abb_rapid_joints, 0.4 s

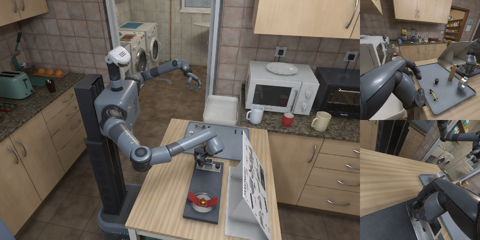R joints 59 61 -52 89 119 -89 -83, 541 -197 55, 0 0 -100, -53 85 0, 23, tips 17 27 124, 25 66 125, 6 67 125, -13 41 66. L joints -17 70 38 124 112 -65 21, 464 324 222, -1 -66 -75, -98 17 -13, 12, tips 17 -26 108, 26 -66 109, 6 -44 74, -13 -40 66. Torso joints 656. Base. Camera 551 -1179 1005, -10 82 -56, 99 12 0
T_ROB_R: MoveAbsJ [59.4,61.1,-52.5,89.4,118.5,-89.4,-83.4], vmax, fine, tool0;
T_ROB_R: g_MoveTo 22.8;
T_ROB_R: Set_thumb [17.4,27.2,124.1];
T_ROB_R: Set_index [25.3,66.5,124.5];
T_ROB_R: Set_middle [5.6,66.5,124.7];
T_ROB_R: Set_ring [-13.2,40.7,66.3];
T_ROB_L: MoveAbsJ [-17.0,69.6,37.7,123.9,111.7,-64.8,20.5], vmax, fine, tool0;
T_ROB_L: g_MoveTo 12.5;
T_ROB_L: Set_thumb [17.4,-26.1,108.1];
T_ROB_L: Set_index [25.7,-66.1,108.9];
T_ROB_L: Set_middle [5.6,-44.1,74.4];
T_ROB_L: Set_ring [-13.1,-40.4,66.3];
Set_torso [656.0];
Set_base [0.0,0.0,0.0];

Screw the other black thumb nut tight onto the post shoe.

T_ROB_R: MoveAbsJ [51.8,75.8,-52.6,109.3,109.3,-58.5,-42.1], vmax, fine, tool0;
T_ROB_R: g_MoveTo 4.5;
T_ROB_R: Set_thumb [18.7,44.6,119.1];
T_ROB_R: Set_index [24.2,58.2,122.7];
T_ROB_R: Set_middle [5.6,58.2,121.8];
T_ROB_R: Set_ring [-13.2,40.7,64.3];
T_ROB_L: MoveAbsJ [-17.2,69.3,37.4,123.7,111.7,-64.6,20.0], vmax, fine, tool0;
T_ROB_L: g_MoveTo 12.3;
T_ROB_L: Set_thumb [17.4,-26.2,108.1];
T_ROB_L: Set_index [25.3,-66.2,108.8];
T_ROB_L: Set_middle [5.6,-44.1,74.6];
T_ROB_L: Set_ring [-13.3,-40.0,65.8];
Set_torso [659.0];
Set_base [0.1,0.0,0.0];
